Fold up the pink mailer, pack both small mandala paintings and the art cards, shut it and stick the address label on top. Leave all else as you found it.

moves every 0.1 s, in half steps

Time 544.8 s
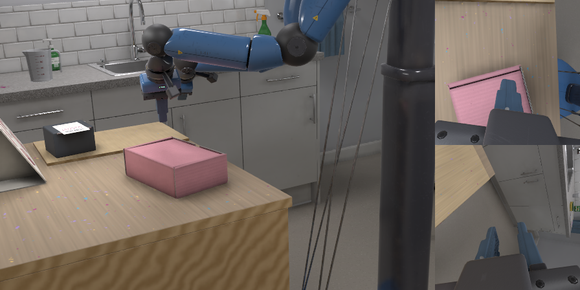C517 R465592712489554583497416554030e552556676 L458590614493591541598499519000e541543579

R483488598542530492500 L505494556484546526500
R490490561525518493500 L508494556486546525500
R498494520508506497500 L507494552485542522500
L504494531491524513500
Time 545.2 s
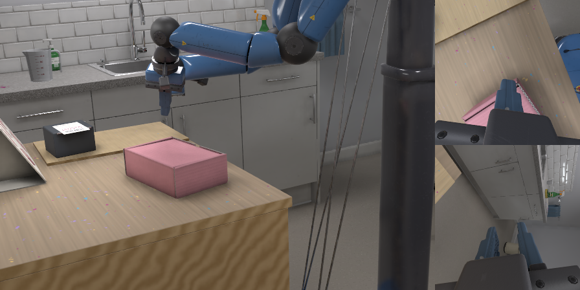C517 R463591723500540591499409540030e541553676 L459589626489594533598516485000e542543585

R501498499 L503496508
hold
L501500499500500500500
hold
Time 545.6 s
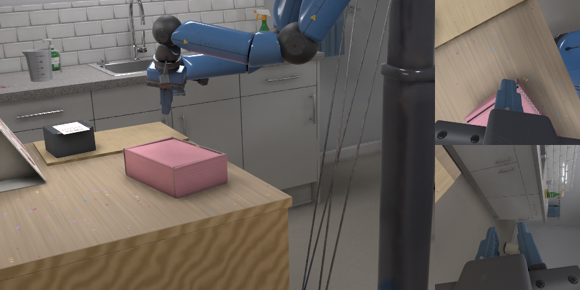C517 R463591722500540591500409540030e541553676 L460589626489594533597517484000e543543586

hold
hold
R501500501 L500500500
R503500500 L500500500
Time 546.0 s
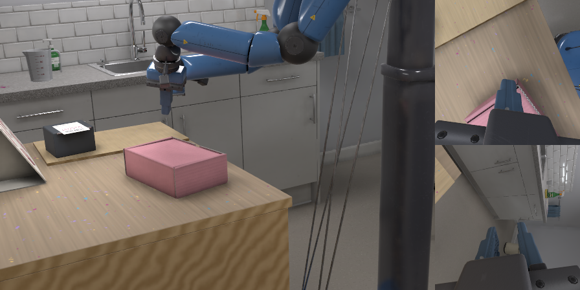C517 R463591723500540591500409540030e541553676 L460589626489594533597517484000e543543586

hold
hold
hold
hold
R501500501 B500498506
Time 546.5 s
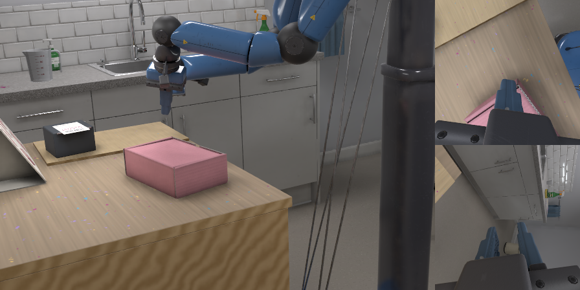C517 R463591723500540591499409540030e541553676 L459589626489594533597517485000e543543586

B501493516
B502488527
B502483537
B503479547
